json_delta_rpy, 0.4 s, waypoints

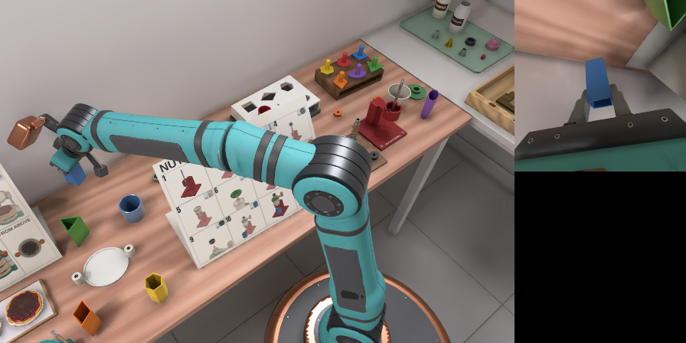R 812 319 145, 51 19 -84, -36 93 0, 35. Base. Camera -11 463 1006, 42 -43 -80, -72 -70 0

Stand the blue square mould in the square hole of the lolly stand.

{"arm": {"position": {"x": -63.4, "y": -162.4, "z": 26.4}, "rotation": {"roll": 0.2, "pitch": -0.3, "yaw": 21.0}, "grip": 0.30}, "base": {"forward": 0.0, "left": -0.1, "turn_left": 0.0}}
